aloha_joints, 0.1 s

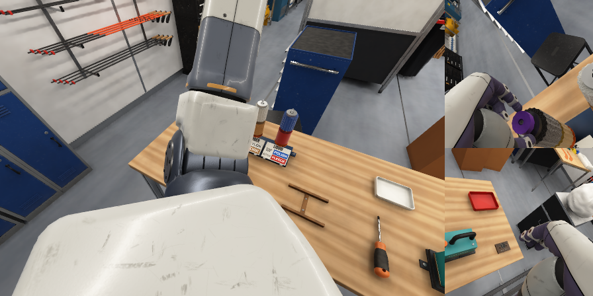R joints 99 32 -66 92 -113 98 -127, 610 -134 455, 0 0 -100, 100 0 0, 96, tips 15 -12 123, 21 106 124, 4 106 125, -13 107 122, -28 104 102. L joints -23 143 -73 104 -89 -28 -108, 252 717 237, -1 -1 -100, -68 -73 1, 21, tips 15 -22 124, 15 -72 125, 7 -44 74, -10 -40 66, -21 -40 59. Torso joints 821. Base. Head 79 49. Camera 65 76 649, 13 64 -76, 98 -20 0
[-0.404, 2.497, -1.282, 1.813, -1.546, -0.482, -1.893, 0.22, 0.015, -0.022, 0.124, 0.015, -0.072, 0.125, 0.007, -0.044, 0.074, -0.010, -0.040, 0.066, -0.021, -0.040, 0.059, 1.731, 0.563, -1.156, 1.597, -1.977, 1.710, -2.222, 1.00, 0.015, -0.012, 0.123, 0.021, 0.106, 0.124, 0.004, 0.106, 0.125, -0.013, 0.107, 0.122, -0.028, 0.104, 0.102, 0.821, 0.000, 0.000, 0.000, 1.374, 0.862]

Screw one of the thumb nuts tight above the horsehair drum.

[-0.395, 2.492, -1.284, 1.814, -1.536, -0.486, -1.926, 0.16, 0.015, -0.027, 0.124, 0.015, -0.068, 0.125, 0.007, -0.044, 0.074, -0.010, -0.040, 0.066, -0.021, -0.039, 0.059, 1.731, 0.563, -1.157, 1.597, -1.977, 1.710, -2.221, 1.00, 0.015, -0.012, 0.123, 0.021, 0.106, 0.124, 0.004, 0.106, 0.125, -0.013, 0.107, 0.122, -0.028, 0.104, 0.102, 0.821, 0.000, 0.000, 0.000, 1.371, 0.862]
